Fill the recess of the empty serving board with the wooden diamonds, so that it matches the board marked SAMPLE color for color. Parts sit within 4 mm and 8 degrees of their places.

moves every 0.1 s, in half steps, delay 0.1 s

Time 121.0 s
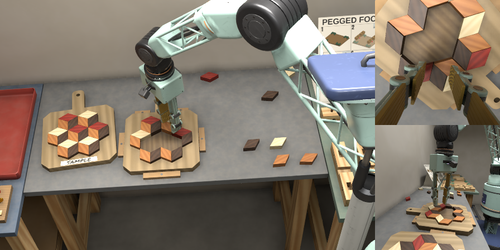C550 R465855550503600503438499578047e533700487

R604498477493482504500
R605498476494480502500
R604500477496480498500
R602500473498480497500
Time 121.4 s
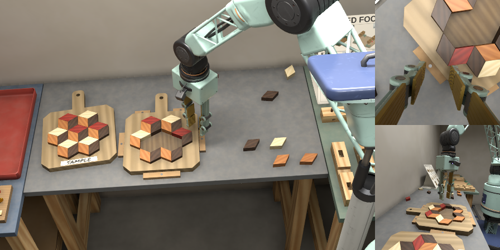C550 R491855544498600501426498567047e551686485

R601500476498482497500
R601500476498482497500
R601504476498480494500
R595510478498480494500
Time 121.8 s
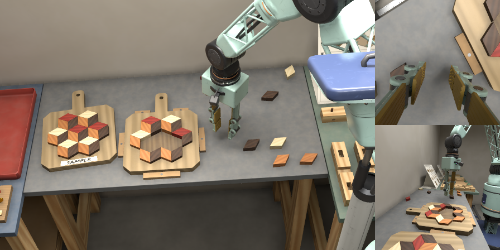C550 R512855539498600501417498556047e563678483

R587518480497482495500
R570522484498484497500
R551520487500488496500
R526514493500494496500
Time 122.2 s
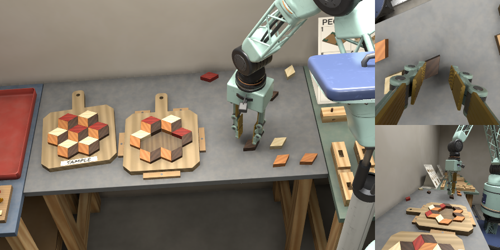C550 R527859535498600500411498546047e569676483

hold
R502500499
hold
R500500500
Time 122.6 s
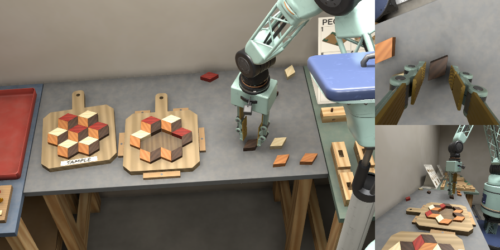C550 R529860535500600500410500544047e569676484

hold
R498510501
R500524500
R500532500
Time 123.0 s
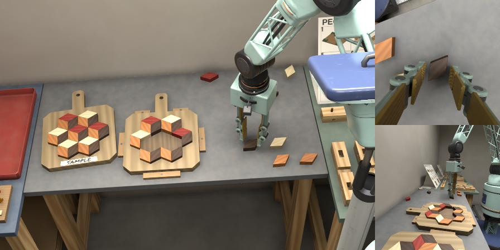C550 R529861535500600500411500545047e569677484

R500524500
R500512500
hold
hold
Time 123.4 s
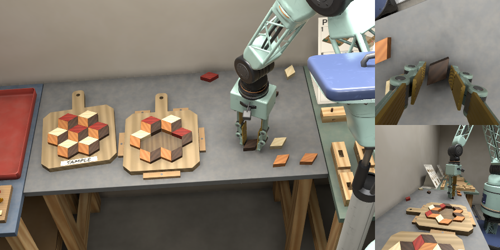C550 R529866535500600500411500545047e566680488

R500500500500500500478
hold
hold
hold
hold
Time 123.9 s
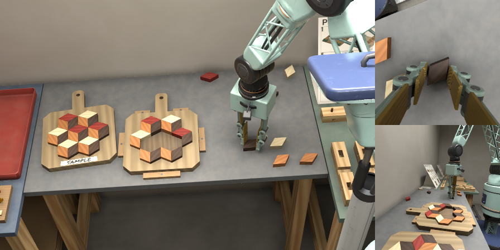C550 R529866535500600500411500545034e566680488

hold
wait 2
R501476502
R496454500500498500500
R471446502500492500500
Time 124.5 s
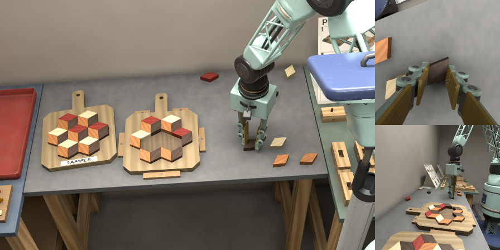C550 R529864535500600500411500545033e567679487

R441456504500488500500
R418468505499486498500
R405480503500484500500
R399494505498484501500
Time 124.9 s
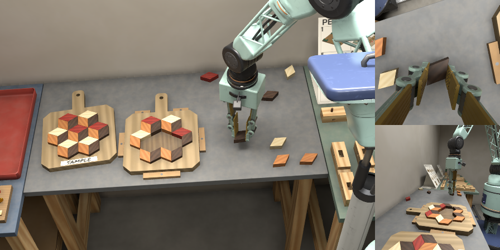C550 R516854536501600500407501536033e563677480

R397500506499484503500
R397502506500484504500
R399502505500484504500
R400502507500484504500
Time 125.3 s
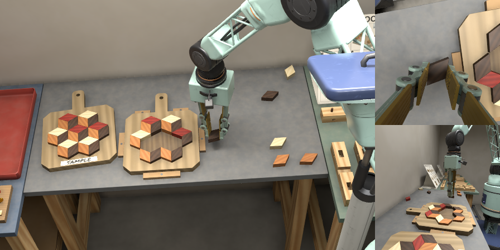C550 R494853537502600500403502525033e551684481

R400502507500484504500
R399502505500484504500
R399502505500486504500
R399504505502486503500
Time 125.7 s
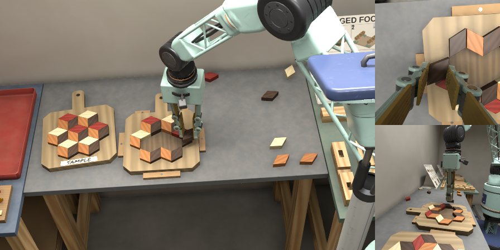C550 R475853538502600499401502515033e542690482

R402504506502484503500
R403508505500484504500
R412514506500486504500
R428516506500488504500
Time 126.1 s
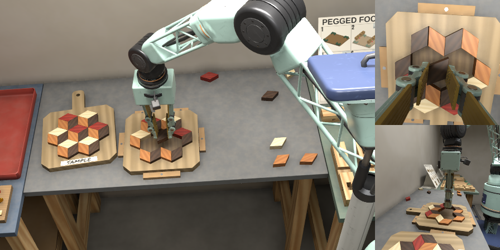C550 R452854539502600499400502502033e527702483

R446514504502490503500
R472508501
hold
R502500499500500504500
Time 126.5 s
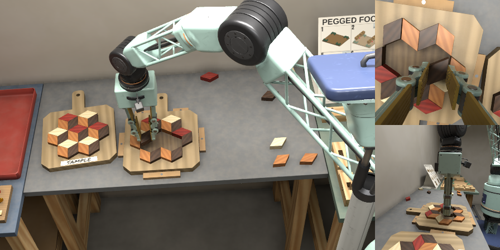C550 R442856539501600500400501497033e522706483

hold
hold
R503508501499500510500
R506514501500500522500
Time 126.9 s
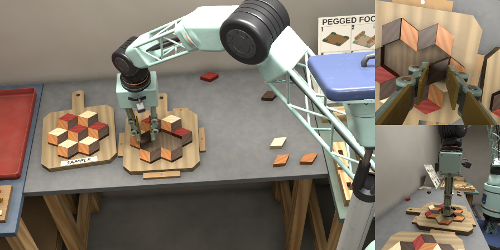C550 R442856539500600500400500497033e523706483

R510518501499500529500
R510518501498500527500
R501518502499500517500
R494510502499500506513
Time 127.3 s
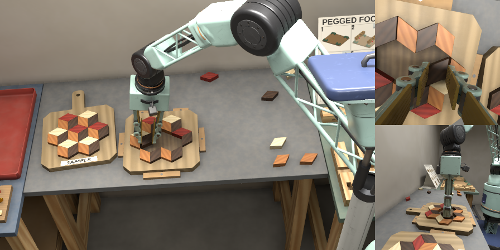C550 R444860539483598500402483497033e530701485

hold
hold
hold
R498500501
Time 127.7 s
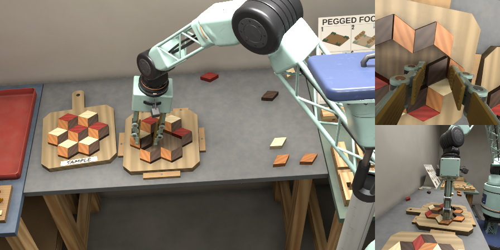C550 R443861539480598499402480497047e530701486

R490500504
R484500505
R488500503
R496500500
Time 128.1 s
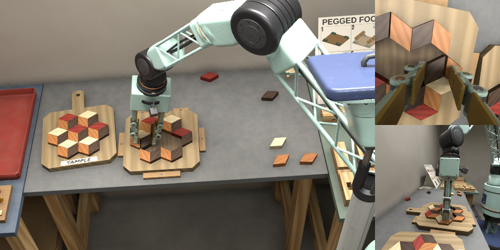C550 R441861540480598499402480497047e529702486

hold
hold
R504498500500500493500
R509492499499500484500
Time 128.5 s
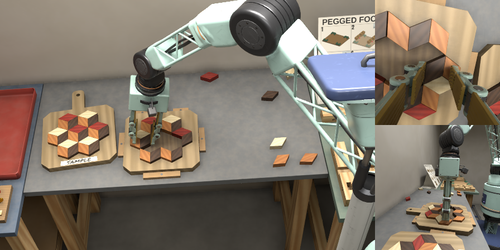C550 R441861540482598499402482497047e528703486

R510480501500500474500
R517468501502498470500
R541472498503484479500
R572482497501470490500
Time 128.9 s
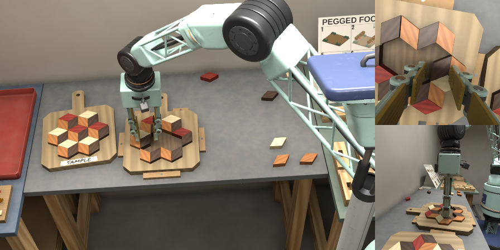C550 R446856540499600500400499492047e525704484

R593490498501462497500
R598496494500460500500
R600498493499460498500
R600500498498462497500
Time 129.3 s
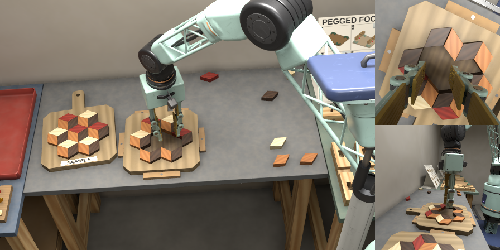C550 R466855539499600500407499463047e537693483

R599500496498462497500
R601498495501462497500
R601498495501462497500
R601500495500460496500
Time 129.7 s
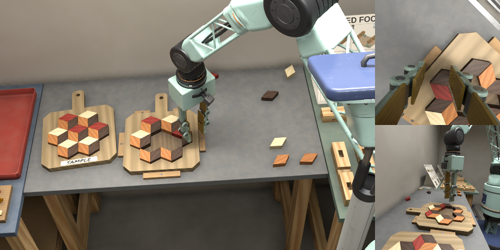C550 R485855538498600501419499441047e547687482

R602500497498460494500
R599500496500462496500
R599500496500462496500
R601498495500462496500
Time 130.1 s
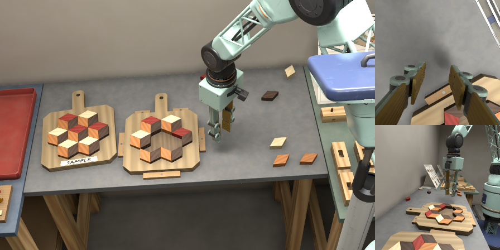C550 R507855538498600501440499420047e558680482

R601500495498462497500
R599500496498462497500
R599502496500462496500
R599502496500462496500
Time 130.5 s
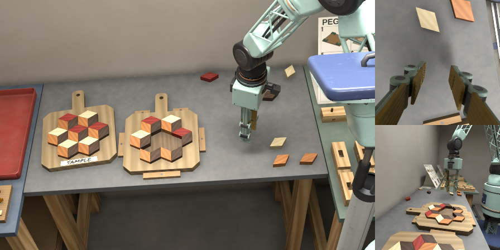C550 R532855537498600500469499405047e573674482

R595510497501462497500
R586520497500462496500
R569522497500470496500
R549520499500478496500
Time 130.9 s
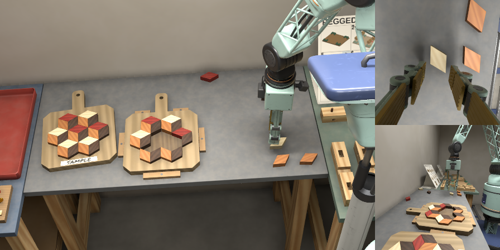C550 R550858536498600500496500400047e582672485

R525512498
R507504500
R498500501501500497500
hold
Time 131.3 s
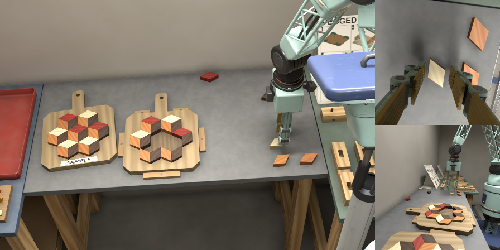C550 R554860536499600499501499400047e583672486

hold
R500516500
R500530500
R498530501
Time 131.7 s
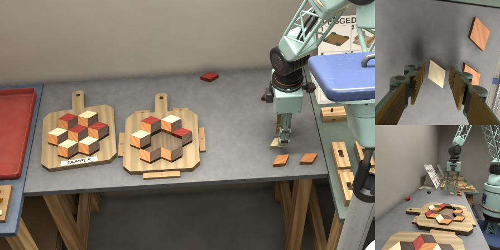C550 R553862536500600500501500400047e582673487

R500518500
R500508500
hold
hold
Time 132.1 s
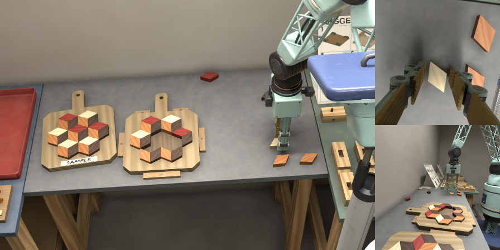C550 R553866536500600500501500400047e580676490

R500500500500500500478
hold
hold
hold
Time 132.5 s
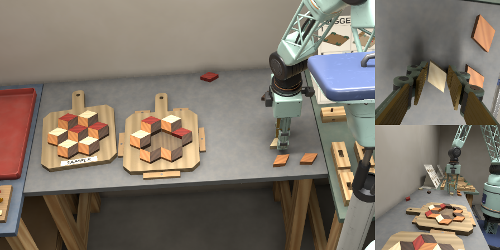C550 R553866536500600500501500400034e580676490

hold
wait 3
R500476500
R494454499
R467444497502506499500
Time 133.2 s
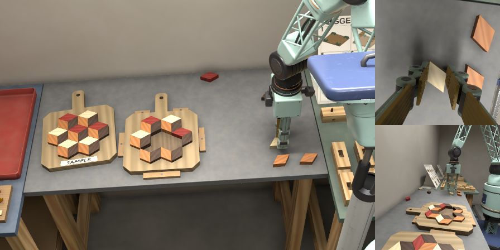C550 R553862536500600500501500400033e582673486

R435454499500512500500
R411468497499514498500
R399482498498512501500
R392496498499514503500
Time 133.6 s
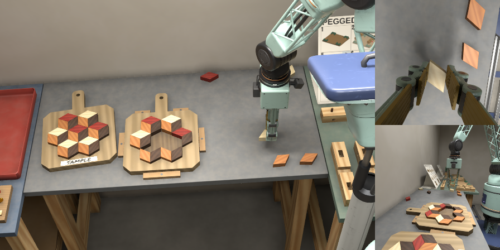C550 R542854535501600500494501400033e578671481

R394500497500514504500
R391502496500514504500
R392502495500514504500
R391502496500514504500
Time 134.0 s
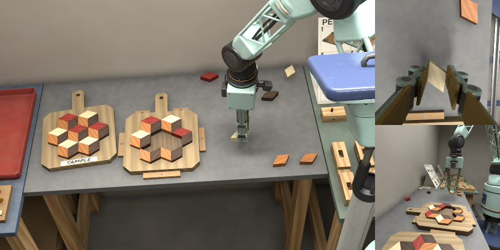C550 R516853534502600500482501402033e562677479

R391502496499514506500
R391502496499514506500
R392502498500514504500
R394502497500512504500
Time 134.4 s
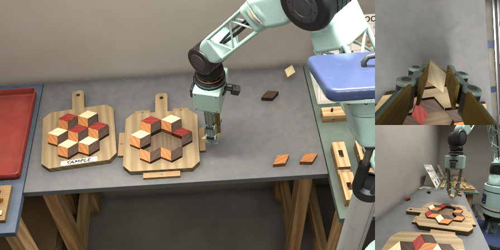C550 R493853533502600500472500404033e550683479

R392502495500514504500
R392502498500514504500
R392504498500514504500
R398510496500514504500
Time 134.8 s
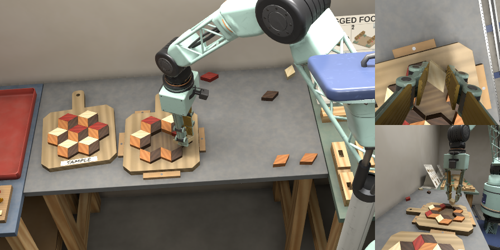C550 R473853532502600500463501407033e540689479

R405514496500514504500
R422516497500510504500
R445514499500506504500
R469508500500504504500
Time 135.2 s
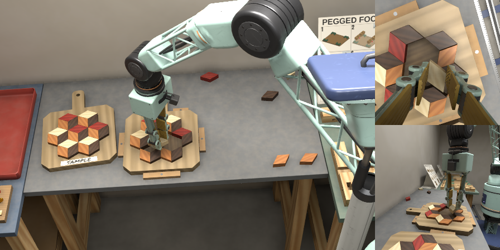C550 R451855531502600500454500411033e527700479

R490504499
hold
hold
R503506505487500506500
